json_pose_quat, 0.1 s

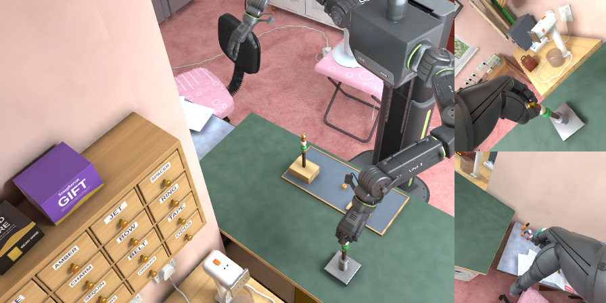R 456 -350 316, 0 0 -100, 100 0 0, 81, tips 13 -10 103, 18 89 104, 3 90 105, -11 90 102, -24 88 86. L 646 440 214, -1 0 -100, -98 -21 1, 7, tips 15 -30 104, 20 -50 105, 5 -49 105, -8 -34 50, -18 -33 45. Base. Camera 1162 920 1433, -26 -60 -76, -83 53 -14
{"right": {"position": [0.456, -0.350, 0.316], "rotation": [0.001, -0.707, -0.707, 0.000], "gripper": 0.081, "thumb": [0.013, -0.010, 0.103], "index": [0.018, 0.089, 0.104], "middle": [0.003, 0.090, 0.105], "ring": [-0.011, 0.090, 0.102], "little": [-0.024, 0.088, 0.086]}, "left": {"position": [0.646, 0.440, 0.214], "rotation": [0.004, 0.777, -0.630, -0.006], "gripper": 0.007, "thumb": [0.015, -0.030, 0.104], "index": [0.020, -0.050, 0.105], "middle": [0.005, -0.049, 0.105], "ring": [-0.008, -0.034, 0.050], "little": [-0.018, -0.033, 0.045]}, "base": [0.000, 0.000, 0.000]}

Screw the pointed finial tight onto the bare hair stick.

{"left": {"position": [0.646, 0.442, 0.215], "rotation": [0.001, 0.592, -0.806, -0.002], "gripper": 0.000, "thumb": [0.012, -0.035, 0.102], "index": [0.019, -0.046, 0.104], "middle": [0.005, -0.047, 0.103], "ring": [-0.008, -0.034, 0.049], "little": [-0.017, -0.034, 0.044]}}
